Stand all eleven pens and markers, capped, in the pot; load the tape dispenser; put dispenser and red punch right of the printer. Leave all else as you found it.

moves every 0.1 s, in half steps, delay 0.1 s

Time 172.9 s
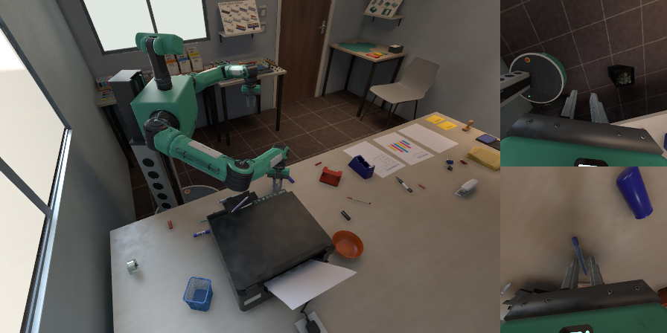C542 R529727454494591458599500486019e485646403 L497669588500600500600500498026e449640663

hold
hold
hold
R497468500
R497434500500500500505
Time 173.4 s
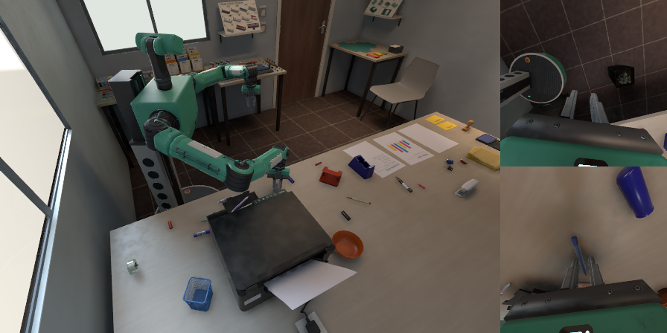C542 R529727454494591458599500486019e485646403 L497669588500600500600500498026e449640663

R494404498
R491384498
R489374498500498500500e496434486
R487372500e495416490
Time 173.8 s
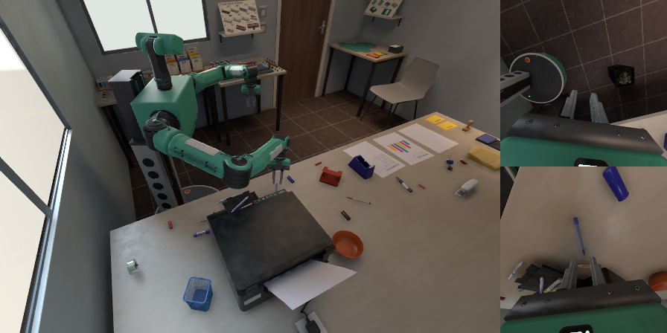C542 R529708454494591458599500486024e484637400 L497669588500600500600500498026e449640663

R486370498e493386499
R485370495500498500500e485362505
R482374484497496500500e469354505
R474382469497496500500e456378493
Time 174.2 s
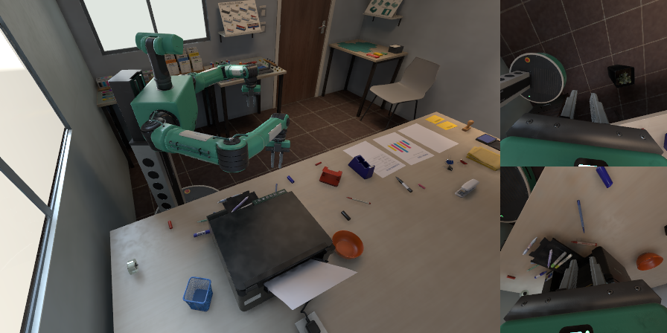C542 R526679454496591458599499488024e481612398 L497669588500600500600500498026e449640663

R465396443498494499500e439414466
R454416418497494500500e425436446
R447444399497492500500e417468428
R444468391496490499500e415498418
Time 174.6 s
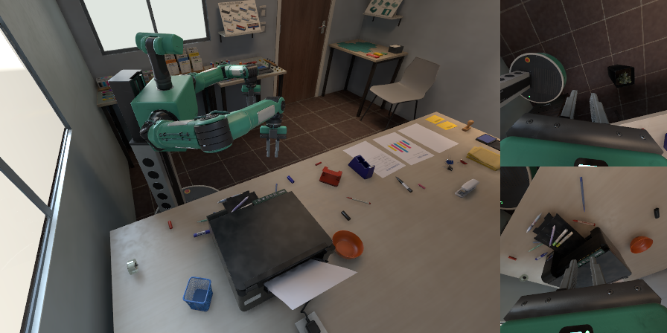C542 R519657442498590456600499492024e467590391 L497669588500600500600500498026e449640663

R443486385494492500500e413520417
R445496384494492500500e409534419
R445500384496492499500e403546422
R445498384496492499500e398554428
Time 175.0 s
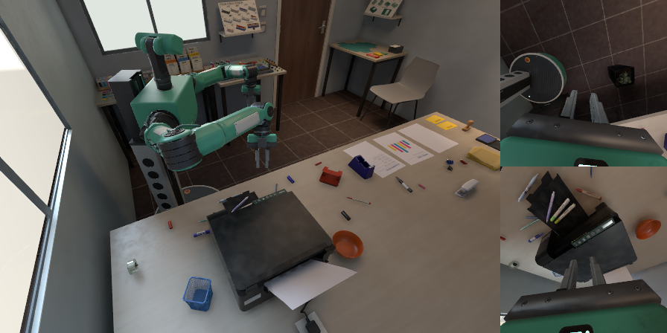C542 R507652417501589454600498499024e446593372 L497669588500600500600500498026e449640663

R443500382494492500500
R442500384494490500500
R443500382494490500500
R443498382494492500500
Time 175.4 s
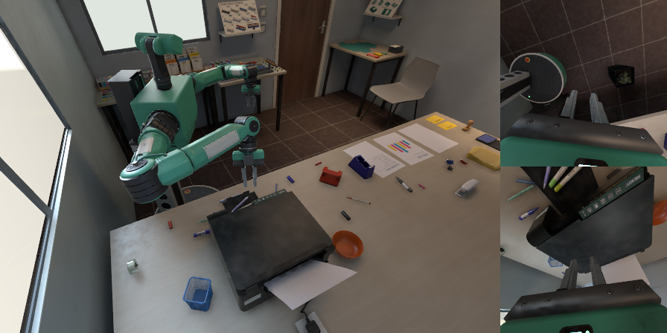C542 R495652392505587452600498506024e422608357 L497669588500600500600500498026e449640663

R445498384494492498500
R445500384494492498500
R442498384494492500500
R443498382494492500500
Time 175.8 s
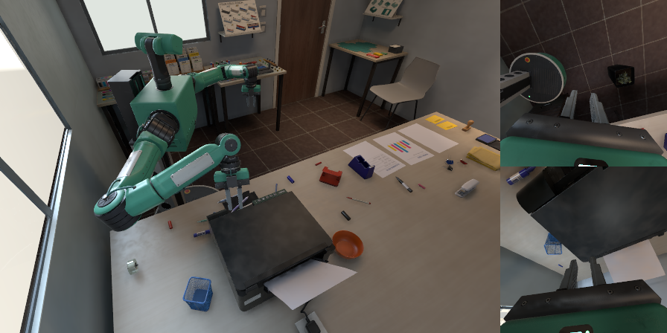C542 R483653366509586450599497513024e399631351 L497669588500600500600500498026e449640663

R443498382493492499500e420558513
R443498385493492499500e416534515
R442496384493492499500e422520517
R442494381493492499500
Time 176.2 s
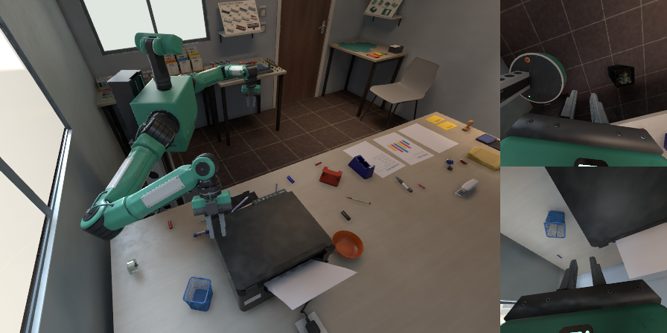C542 R471653341513585448598497520024e381645354 L497669588500600500600500498026e449640663

R443496382494490498500
R445496384494490498500e459524517
R445496384493492499500e470518514
R445496384493492499500e481514510
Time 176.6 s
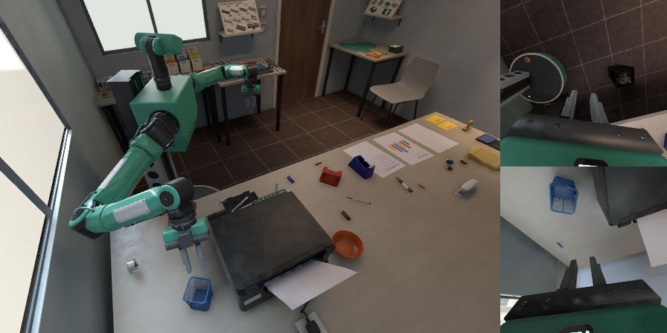C542 R457653312518582446596497528024e366651359 L497669588500600500600500498026e449640663

R442496384494492498500e486508507
R442496384494492498500e492502503
R442496384493492499500e497496500
R443500385493492499500e505494497
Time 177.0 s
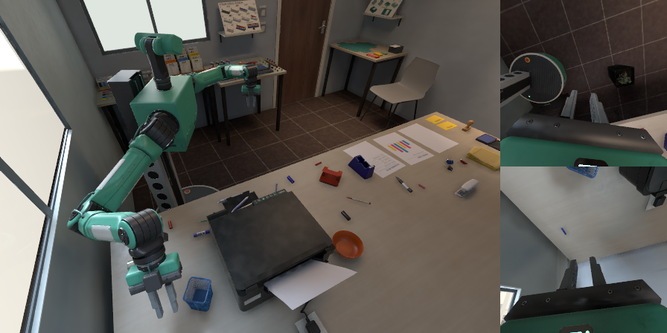C542 R446653289522581446594498534024e364653360 L497669587500600500600500498026e449640663

R448514389493492499500e510494495
R452534393493492499500e514496493
R460560405494492498500
R472586426496494499500
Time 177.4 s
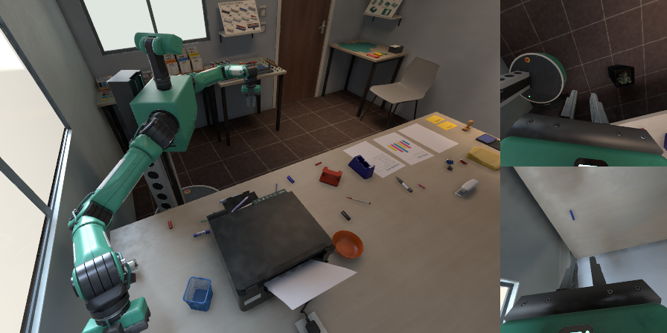C542 R435658264525579444592499540024e366652359 L497669588500600500600500498026e449640663

R484604452496496499500e502518504
R495614475496498499500e498530509
R503620490496498499500e497532510
R507622498e501530508
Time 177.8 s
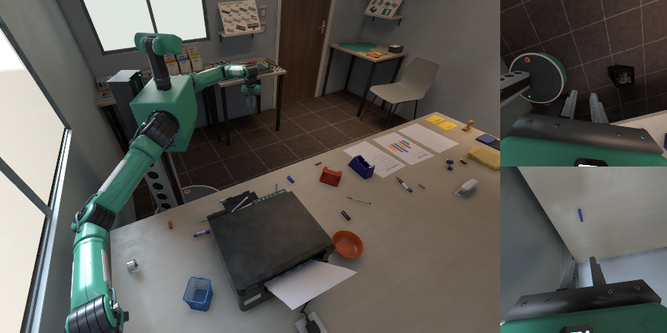C542 R432681253528578444590499544024e366656360 L497669587500600500600500498026e449640663

R507618501497500500500e506526505
R507610501e513530506
R506588502e517530504
R503562503500498500500e516528506
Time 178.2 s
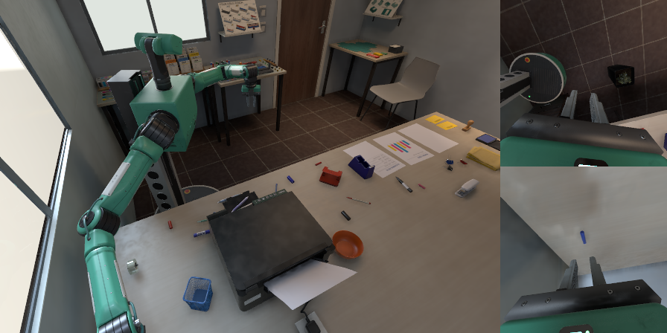C542 R434710252529577443590500545024e368664362 L497669587500600500600500498026e449640663

R500532503e512520505
R499508502
hold
hold
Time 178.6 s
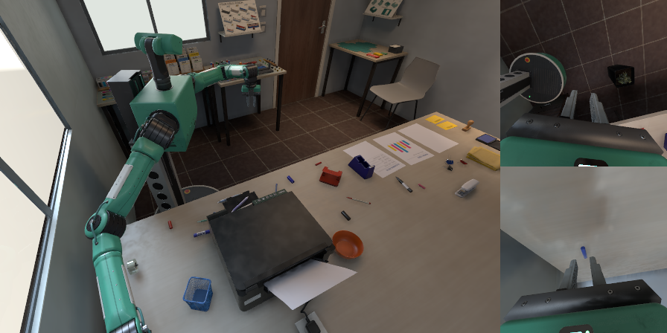C542 R434717252529577443589500545024e370667362 L497669587500600500600500498026e449640663

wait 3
R499496504
hold
hold
R499496502
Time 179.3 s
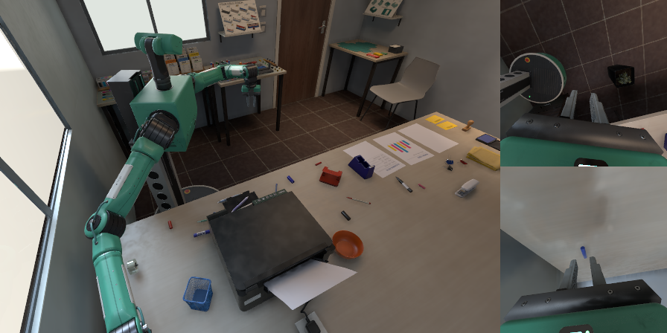C542 R434717253529577443589500545024e369667363 L497669587500600500600500498026e449640663

hold
R498500499
R505516488498500499500
R512532476
R514534472
R511530475
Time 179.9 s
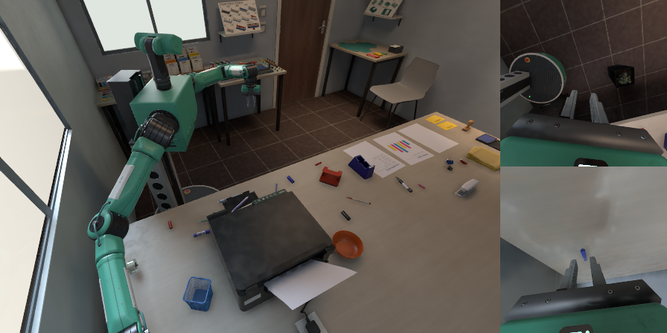C542 R436721250530577443589500546024e374667361 L497669588500600500600500498026e449640663

R509522481
R506516487
R502506494
hold
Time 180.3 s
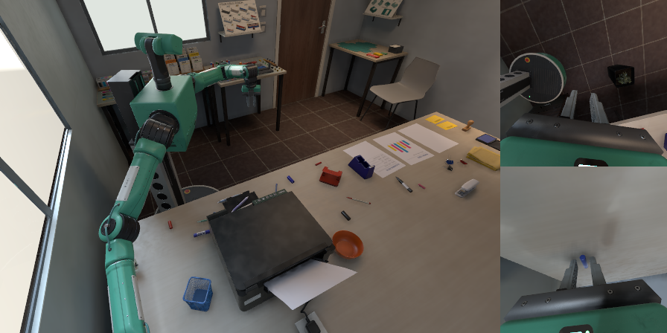C542 R438727245529577443589500545024e384667359 L497669587500600500600500498026e449640663

hold
R497504500498500499476
hold
R502504501500500500500
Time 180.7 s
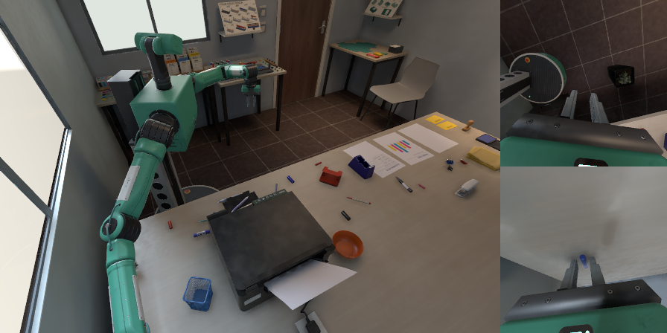C542 R438727245529576442589500545011e384667359 L497669588500600500600500498026e450640663

hold
hold
hold
R500474503 L502516476497492497497
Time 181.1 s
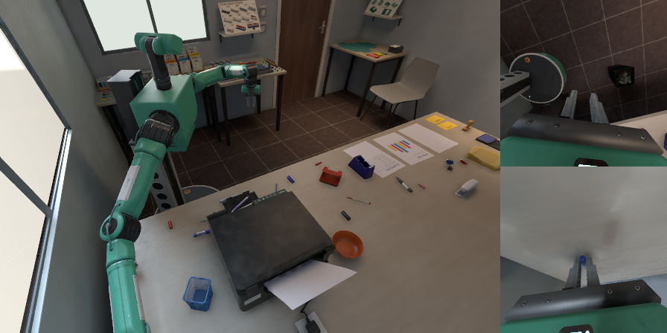C542 R438727245529576442589501545011e384667359 L497669588500600500600500498026e450640663

R502444504501498498500e476482498 L510534448491484495500
R504416514502492501500e466476497 L514552425487476491500
R508402528502484504500e460472497 L517564409484470491500
R516394546502472510500e460472500 L518568402482468490500
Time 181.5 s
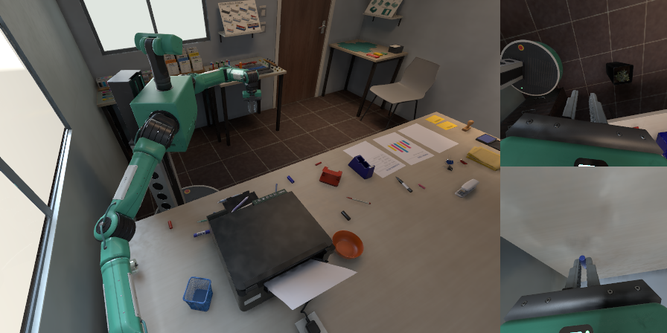C542 R439717246530577444588500548011e379664359 L499676577504600495599497510023e454645659

R522392561503462515500e466476500 L519570398482468490500
R523392568504456517500e474476499 L521572396479468490500
R525392569505454515500e487476497 L521570396478468492500
R525392569505454512500e497476495 L521570396478468492500
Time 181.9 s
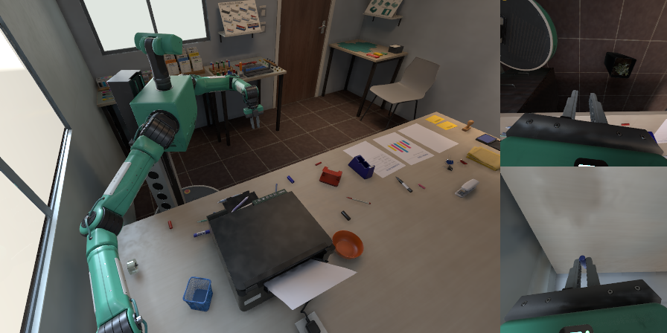C542 R443693257535581454572508569011e371658359 L504692555513598484594493534023e465657648

R524392571504454511500e504476493 L522570398478468492500
R525394572502454510500e507474492 L520566401478470495500
R528398577501452508500e512478492 L517560409480472496500
R532414591500450506500e511486494 L515548431484478494500
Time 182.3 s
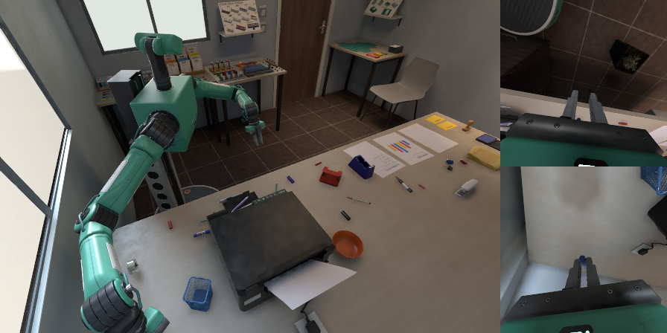C542 R449670272541586469544511589011e370653358 L509708532522594473582496557023e471671634

R536432605502448504500e505492497 L509532455488484495500
R540450616500448503500e500500500 L503514479
R543466622500448500500e499506502
R545482623498450499500e497510503
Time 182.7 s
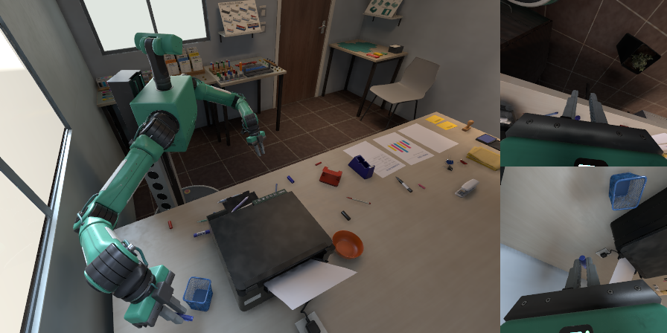C542 R457655294546588485507513599011e371651357 L512716521528591469575500567023e472679626

R545492626500452497500e497510503
R545496626501452496500e500510503 L499500502
R546498627500452494500e504508501
R546498627498454493500e506506500
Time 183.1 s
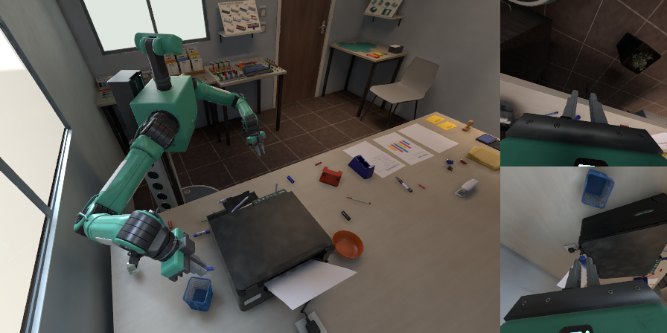C542 R468653325550587504467514593011e370654358 L512716520528591469575500567023e472679626

R543498627499456492500e510504498 L499498502
R543496627499454489500e511500496
R545496626500454487500e515496495
R545496626499456486500e522492493
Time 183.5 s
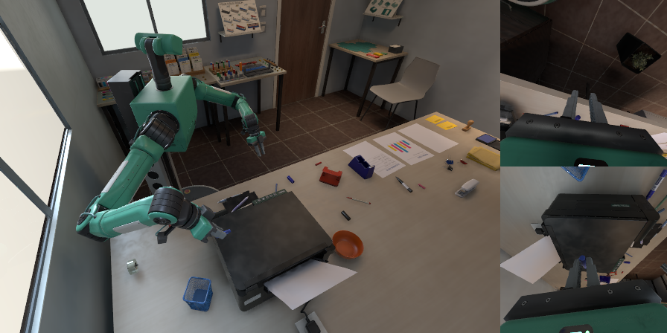C542 R476653349551584518442519579011e371654358 L512716520528591469575500567023e472680626

R546496627499456483500e523488491
R545496626499456483500e528486489
R542494626499458483500e535480488
R542492626499458480500e540472487
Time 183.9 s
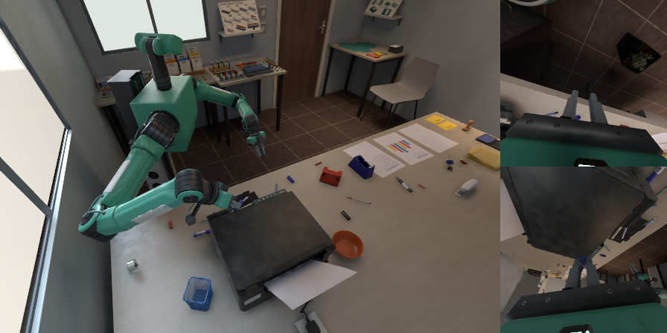C542 R486653376551579534421527555011e376652356 L512716520528591469575500567023e472680626

R545490626500458479500e544464485
R545488626500458476500e550456485
R543488624500460476500e554450486
R540488619500462476500e560442488
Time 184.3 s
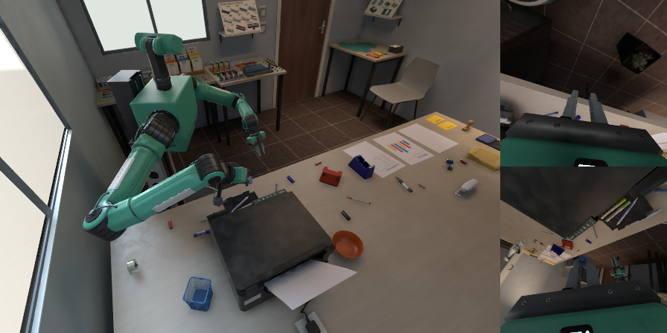C542 R496651403549572549413541528011e386644353 L512716520528591469575500567023e472680626

R537488611501464474500
R529490586500472479500
R520490559500482484500
R509494532501492493500
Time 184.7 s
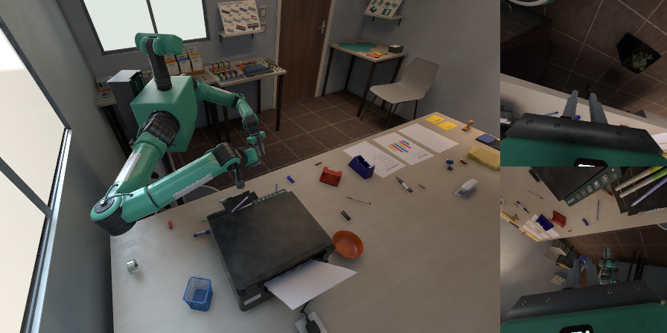C542 R504649426546565561417555504011e398633351 L512716520528591469575500567023e472680626

hold
hold
hold
hold
B501503495
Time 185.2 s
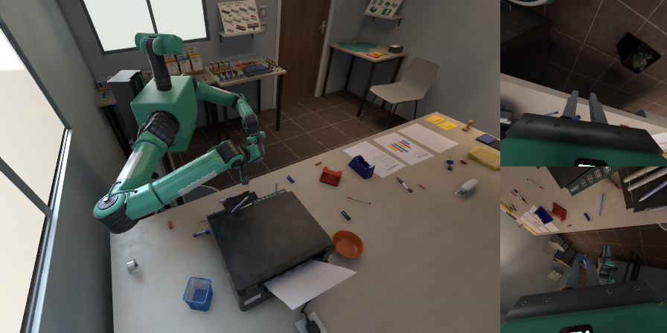C542 R505649430545563563418557502011e400631351 L512716520528591469575500567023e472680626

B504508485
B508513475
B511518465
B513523456
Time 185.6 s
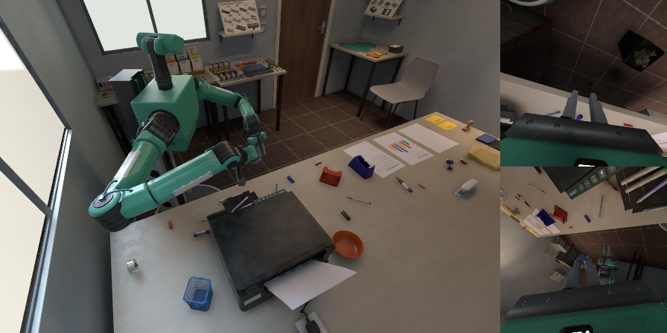C542 R503649428548563561418557505011e395630354 L514716518527591468577499563023e479680625

B516527448
B518531441
B520534434
B522536429
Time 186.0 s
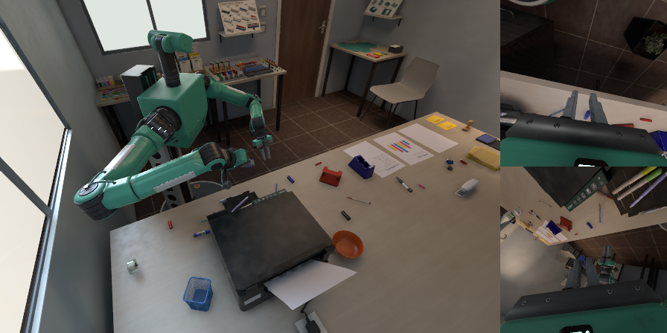C542 R494649420558563551421557520011e372630369 L521716507521591463588500548023e510680618

B524538425
B524539423
B525540422
B525539423
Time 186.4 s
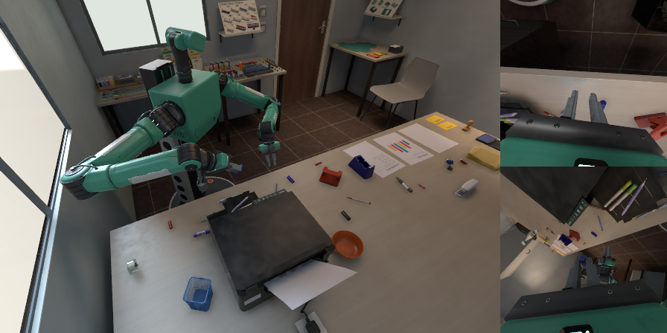C542 R483649414568563538426557536011e355630386 L527716493513591460596500529023e535680606

R500498503 B524538425
B523537427
B521534433
B519531439
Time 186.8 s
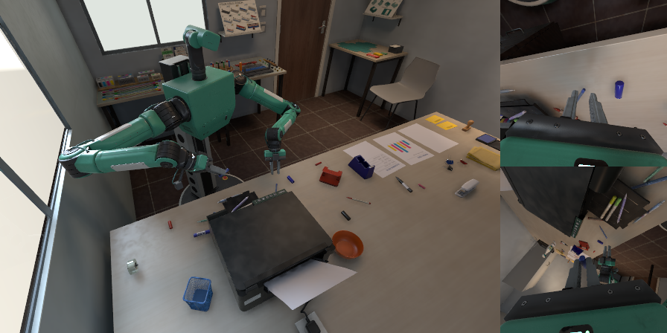C542 R469649409575563521437557552011e337631412 L530716476503591458600500506023e564680584

B516528446
B514524453
B511519462
B508515472
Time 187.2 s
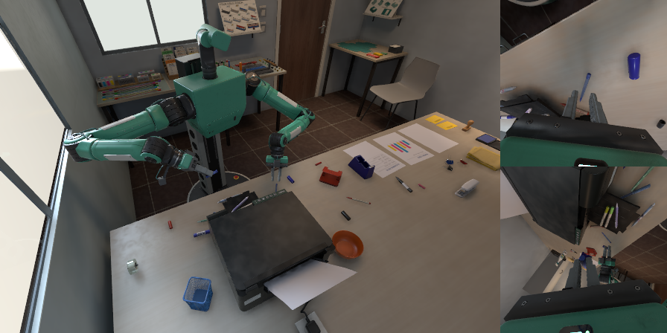C542 R458649408577563508446557562011e329631433 L529716464496591458599500489023e581680564

B505509483
B502504493
hold
hold
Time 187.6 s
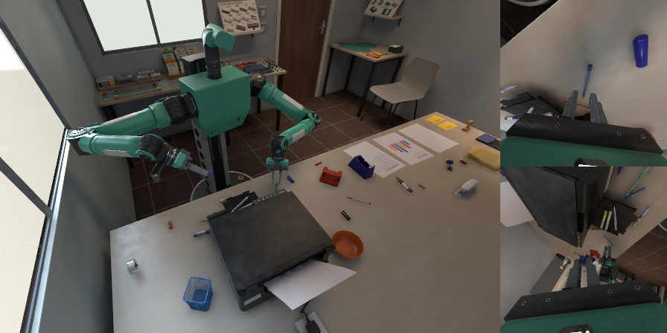C542 R454649408578563504450557565011e327631441 L529716460493591458599500483023e586680557

hold
hold
R514520512 L504520501500498500500
R527546521 L507538498
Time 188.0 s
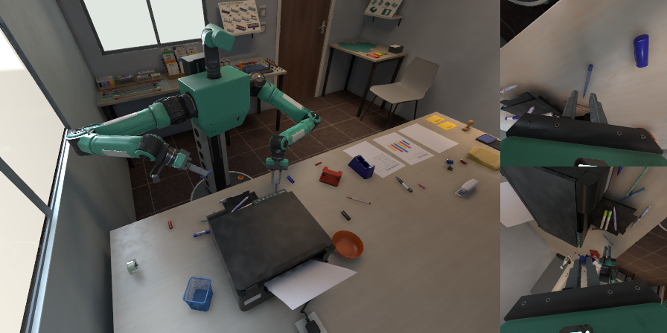C542 R454649408578563504450557565011e327630441 L529716460493591458599500483023e586680557

R539568528 L505540497499498502500
R547582535 L505534494
R547588538 L502526494500498500500
R544582535 L500518494
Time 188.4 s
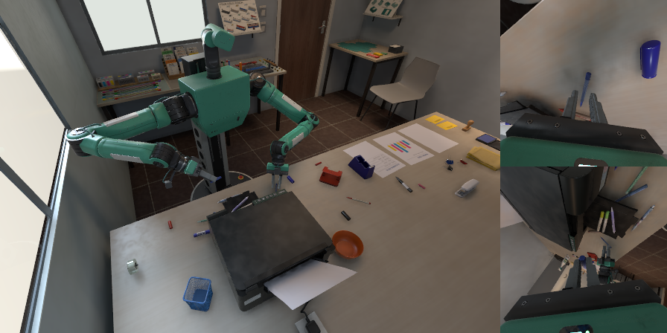C542 R462663414578563504450557565011e330628437 L530724459494591458599500485023e584683559

R535562527e532494466 L497514495
R523540520 L498514496
R511520512 L500510497
hold
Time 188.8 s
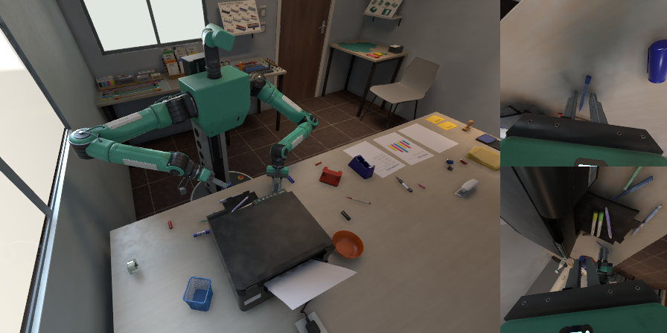C542 R470678420578563504450557565011e336626431 L530727457494591458599500486023e583684558

hold
R500500500
L500508497500500500477
L500506497
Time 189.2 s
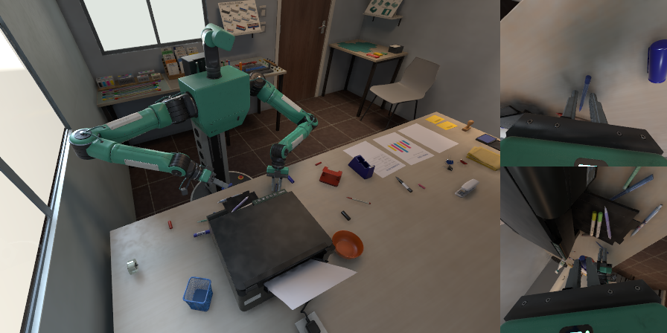C542 R470679420578563504450558565011e337626431 L530727457494591459599500485023e583684558

L501502498
L500500500
hold
hold
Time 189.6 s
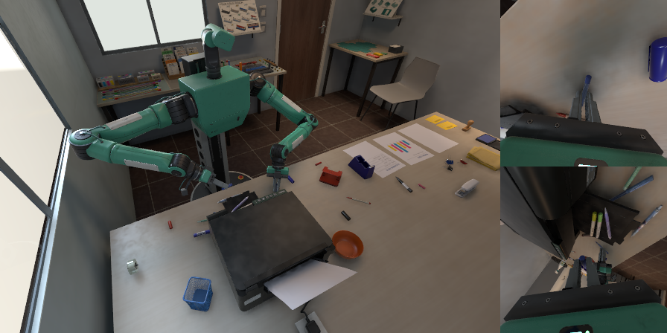C542 R470679420578563504450557565011e337626431 L530727457494591459599500485007e583684557

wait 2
R518512516 L499474502
R538528530 L499446502500502500500
R554540541e563492451 L496424502505514507500
R563546549e574502445 L488416505512530513500
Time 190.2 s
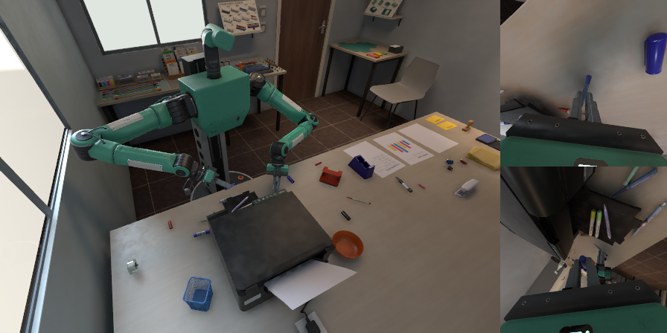C542 R474682423578563504450557565011e341625427 L529722457494591459599500485007e584682556

R562540551 L482422506518544518500
R556528548500500500500 L476434506522554524500
R547514540 L475438508519556530500
R538502533 L475436508517556533500
